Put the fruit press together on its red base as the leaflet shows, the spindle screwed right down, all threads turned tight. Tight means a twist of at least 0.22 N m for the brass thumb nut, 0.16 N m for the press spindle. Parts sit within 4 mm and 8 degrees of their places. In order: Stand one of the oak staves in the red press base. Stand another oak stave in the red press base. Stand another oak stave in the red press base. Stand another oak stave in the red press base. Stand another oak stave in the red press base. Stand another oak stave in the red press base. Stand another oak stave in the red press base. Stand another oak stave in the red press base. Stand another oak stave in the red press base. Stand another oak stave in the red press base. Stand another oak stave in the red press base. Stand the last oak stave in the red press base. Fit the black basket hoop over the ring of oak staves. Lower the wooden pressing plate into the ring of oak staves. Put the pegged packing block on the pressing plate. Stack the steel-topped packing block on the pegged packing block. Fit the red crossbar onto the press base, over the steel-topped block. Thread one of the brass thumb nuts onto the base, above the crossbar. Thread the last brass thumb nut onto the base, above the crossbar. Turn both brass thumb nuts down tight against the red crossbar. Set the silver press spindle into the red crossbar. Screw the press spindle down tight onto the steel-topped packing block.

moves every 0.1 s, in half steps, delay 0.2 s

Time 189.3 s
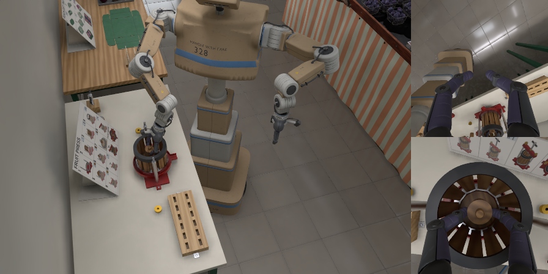C550 R435849517464592486462500593038t500473645i500528646e433748555 L582806501500600500477500403024t500520646i500480647e622718531

R500500504
R500494504
R500490504
R499488504
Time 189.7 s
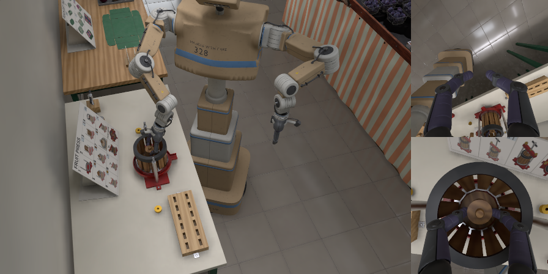C550 R435849517464592486462500593038t500472645i500528646e433748555 L582806501500600500477500403024t500520646i500480647e622718531

hold
hold
R499496504
hold
